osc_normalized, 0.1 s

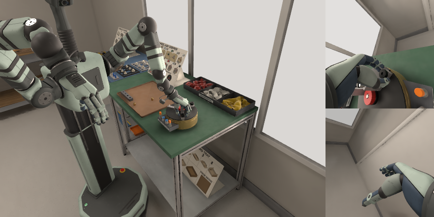R 525 -251 458, 0 0 -100, 100 0 0, 81, tips 13 -10 103, 18 89 104, 3 89 105, -11 90 102. L 473 291 108, 1 0 -100, -89 -46 0, 29, tips 13 -19 105, 20 -60 106, 5 -60 105, -8 -34 53. Base. Camera 979 -505 762, -53 65 -54, 80 59 -7

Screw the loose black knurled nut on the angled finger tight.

[-0.001, 0.003, 0.001, 0.000, 0.000, 0.000, -1.00, 0.000, 0.000, 0.000, 0.000, 0.000, 0.000, 0.000, 0.000, 0.000, 0.000, 0.000, 0.000, 0.000, 0.002, 0.000, 0.000, 0.000, 0.000, 0.28, 0.000, 0.000, 0.000, 0.000, 0.000, 0.000, 0.000, 0.000, 0.000, 0.000, 0.000, 0.000, 0.000, 0.000, 0.000]
